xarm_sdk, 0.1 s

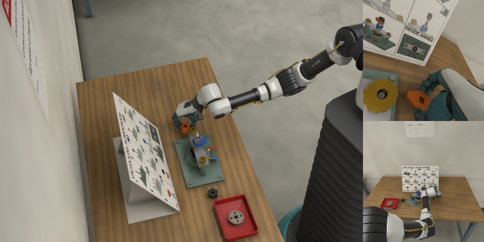R 478 -532 31, 0 0 -100, 73 -69 0, 32, tips 15 24 124, 23 71 125, 5 71 125, -10 40 61, -21 40 55. Base. Camera 1062 681 1562, -28 -61 -74, -88 48 -5
arm.set_servo_cartesian([478.0, -532.1, 30.8, 179.8, 0.2, 46.6])
arm.set_gripper_position(287)
arm.move_thumb(15.1, 23.8, 124.0)
arm.move_index(23.4, 71.4, 125.2)
arm.move_middle(5.4, 71.0, 124.8)
arm.move_ring(-9.6, 39.9, 61.5)
arm.move_little(-20.7, 39.8, 55.3)
base.move(0.0, 0.0, 0.0)

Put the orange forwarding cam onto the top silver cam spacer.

arm.set_servo_cartesian([478.9, -528.1, 77.8, 179.9, 0.1, 49.1])
arm.set_gripper_position(154)
arm.move_thumb(17.3, 49.4, 115.8)
arm.move_index(21.8, 56.5, 121.2)
arm.move_middle(5.3, 57.6, 119.9)
arm.move_ring(-9.6, 39.9, 58.5)
arm.move_little(-20.7, 39.8, 53.3)
base.move(0.0, 0.1, 0.0)
